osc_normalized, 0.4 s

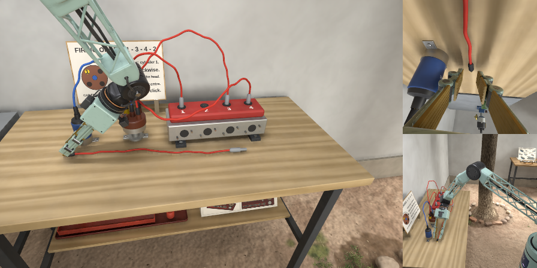R 865 -195 49, 11 70 -70, -99 17 1, 36. Base. Camera 149 -496 569, 80 -17 -58, -19 -98 3

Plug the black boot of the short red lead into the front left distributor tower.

[0.003, -0.001, -0.084, -0.008, -0.001, 0.009, 0.59, 0.000, 0.000, 0.000]
